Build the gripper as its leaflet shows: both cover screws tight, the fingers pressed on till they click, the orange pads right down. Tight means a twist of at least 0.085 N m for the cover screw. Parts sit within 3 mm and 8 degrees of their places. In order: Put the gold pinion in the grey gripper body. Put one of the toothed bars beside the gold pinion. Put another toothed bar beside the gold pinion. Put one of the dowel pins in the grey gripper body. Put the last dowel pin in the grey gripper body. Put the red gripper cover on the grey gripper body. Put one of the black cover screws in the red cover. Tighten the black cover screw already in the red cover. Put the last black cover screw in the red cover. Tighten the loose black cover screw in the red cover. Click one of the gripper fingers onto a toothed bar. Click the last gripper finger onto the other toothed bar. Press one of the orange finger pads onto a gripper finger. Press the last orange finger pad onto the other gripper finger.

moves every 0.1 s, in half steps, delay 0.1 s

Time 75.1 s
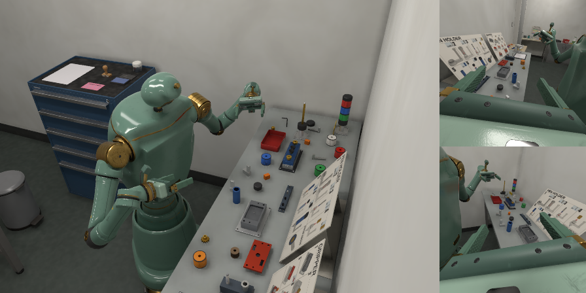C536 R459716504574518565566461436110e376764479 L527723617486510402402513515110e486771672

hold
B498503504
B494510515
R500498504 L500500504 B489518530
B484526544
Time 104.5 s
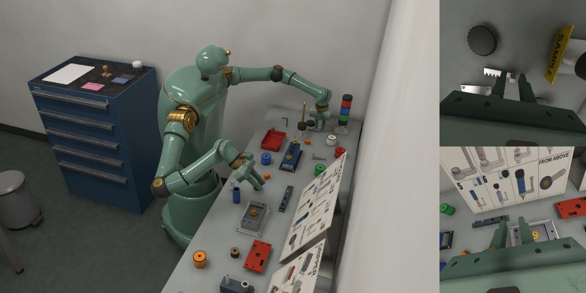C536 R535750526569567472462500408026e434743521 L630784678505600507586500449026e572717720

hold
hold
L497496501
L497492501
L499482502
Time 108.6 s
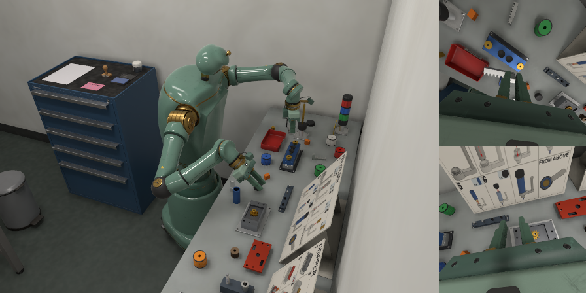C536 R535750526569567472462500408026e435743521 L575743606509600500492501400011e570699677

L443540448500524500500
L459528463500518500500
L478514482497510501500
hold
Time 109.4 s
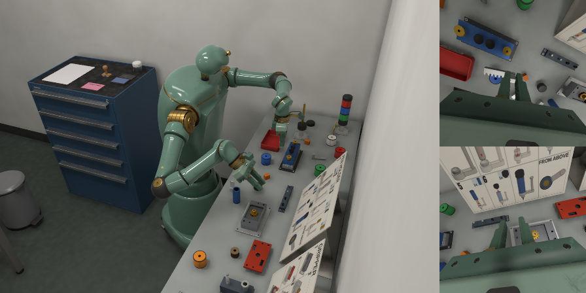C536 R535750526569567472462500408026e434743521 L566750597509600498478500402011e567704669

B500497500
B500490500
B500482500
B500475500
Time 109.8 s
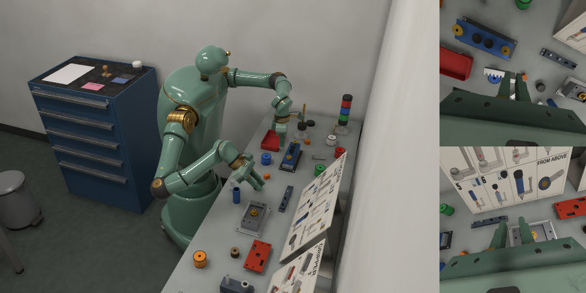C536 R534750524569567472462500408026e434743519 L565750595508600498478500402011e566704668

B500468500
B500462501
B499456501
B499451501
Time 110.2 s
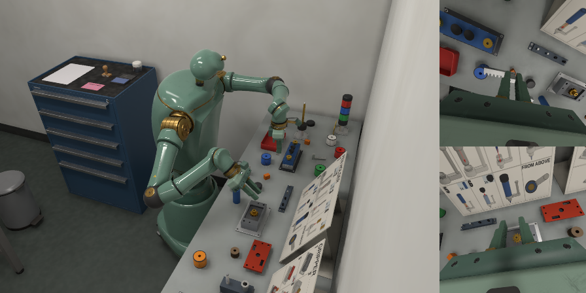C536 R529750511569567472462500408026e429743507 L559750581509600498478500402011e561704656

B500448500
B500446500
B499444501
B499443501
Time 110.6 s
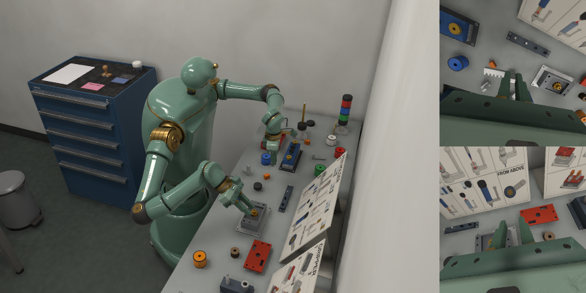C536 R520750490569567472462500408026e421743487 L551750561509600498479500402011e553704636

B500444500
B500446500
B500448501
B499451501
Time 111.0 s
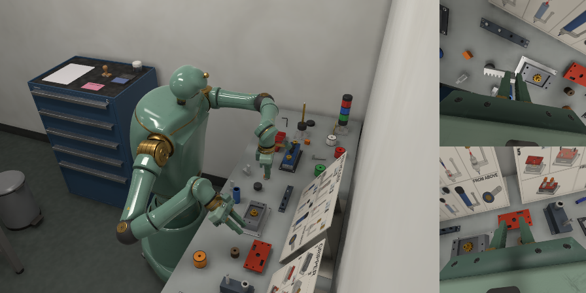C536 R510750466569567472462500407026e410743460 L541750537509600498479500402011e542704609

B499456500
B500462500
B500468500
B500474500
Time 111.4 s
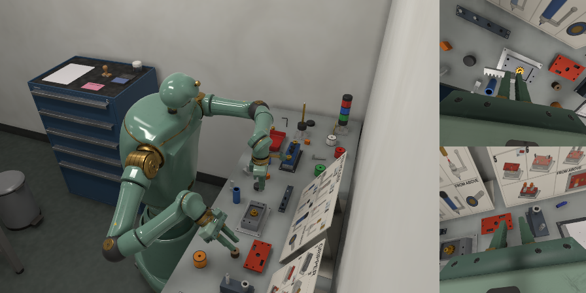C536 R504750452569567472462500407026e405743448 L535750523509600498479500402011e536704597

B500482500
B500490500
hold
hold
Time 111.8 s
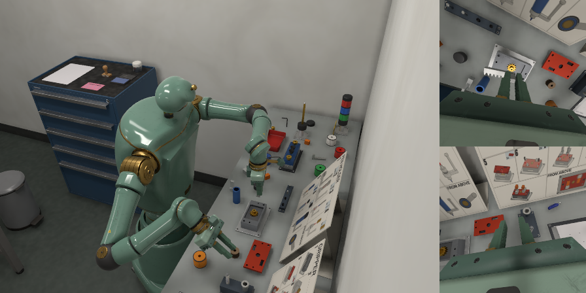C536 R502750446569567472462500407026e402743440 L532750517509600499479500402011e533704589

hold
hold
hold
hold
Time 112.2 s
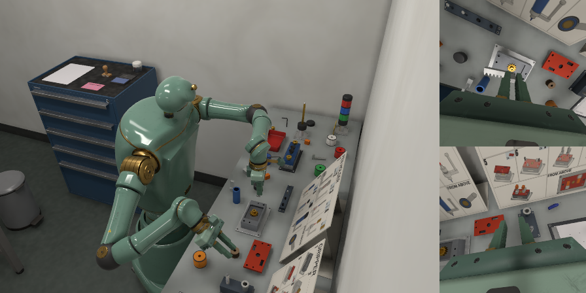C536 R502750446569567472462500407026e402743440 L532750517509600498479500402011e533704589

L487508490500506500500
L475522475500514500500
L467544466500522500500
L465560462498524499500
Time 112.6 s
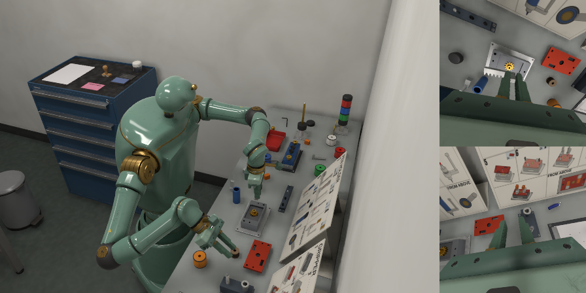C536 R502750446569567472462500407026e402743440 L528755512508600498470501405011e532708585

L474558474498518499500
L487546487498510499500
L497526498
L497512501
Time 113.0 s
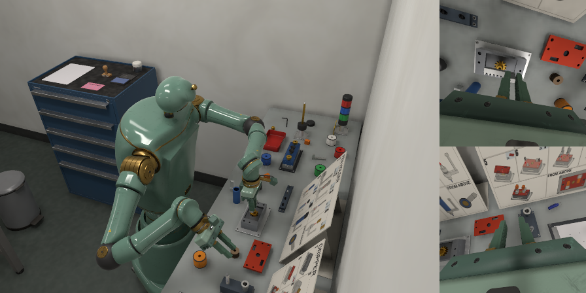C536 R502750446569567472462500407026e402743440 L525765509508600497461500408011e530716582

hold
hold
hold
L507502500
L515506498
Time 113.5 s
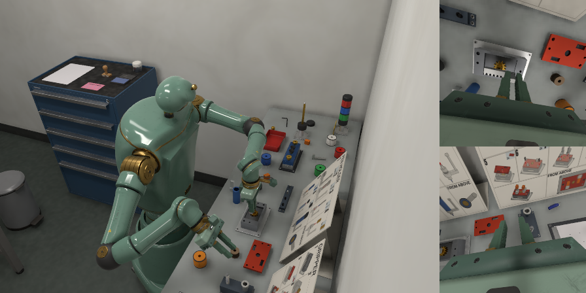C536 R502750446569567472462500407026e402743440 L525766509508600496461500408011e530716582

L523510497
L525514497
L520516498
L510516499
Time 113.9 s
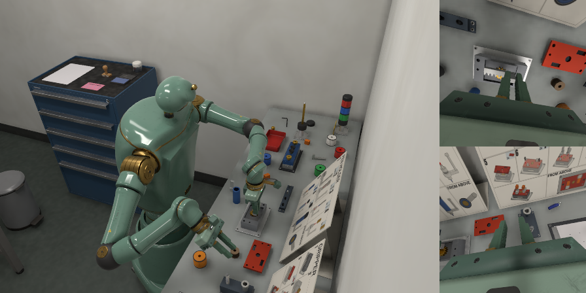C536 R502750446569567472462500407026e402743440 L529768508508600497461500408011e529718582

L503518499
L500518500
L500514500
L500510500
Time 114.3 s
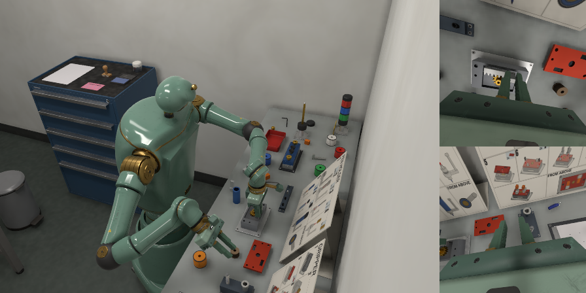C536 R502750446569567472462500407026e402743440 L531772508508600497461500408011e529721582

L499508502
L499508502
hold
hold
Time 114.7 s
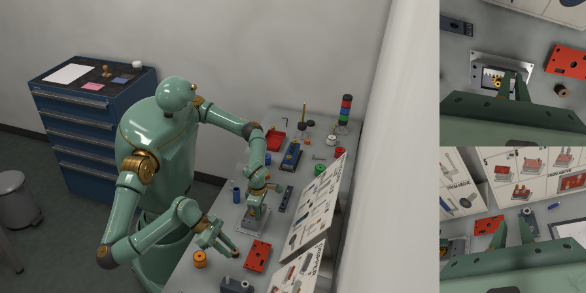C536 R502750446569567472462500407026e402743440 L531773508509600497461501408011e529721581

L499500502
L499494502
L499492502
hold
L497500501
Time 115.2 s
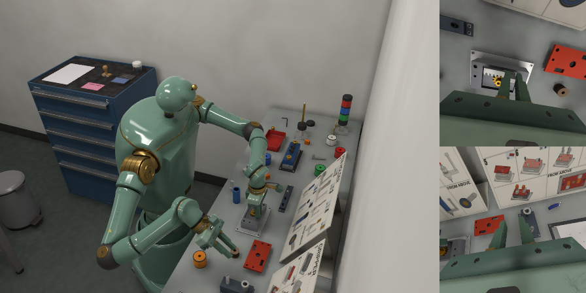C536 R502750446569567472462500407026e402743440 L531772508508600497461500408011e529721582

hold
L499504502
L499506502
L500506500
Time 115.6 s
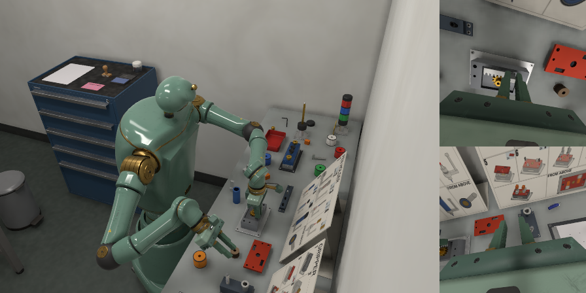C536 R502750446569567472462500407026e402743440 L531773508508600497461500408011e529722582

L500504500
hold
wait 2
L500500500
L500502500
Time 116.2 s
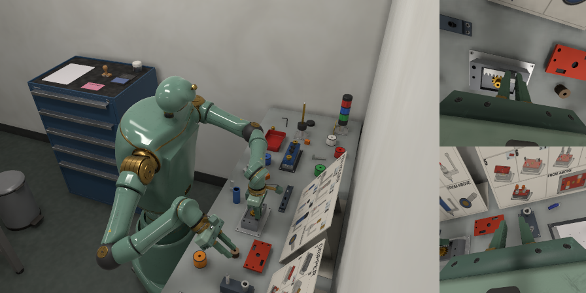C536 R502750446569567472462500407026e402743440 L531774508508600497461500408011e529722582

L500506500
L500508500
hold
L502504501
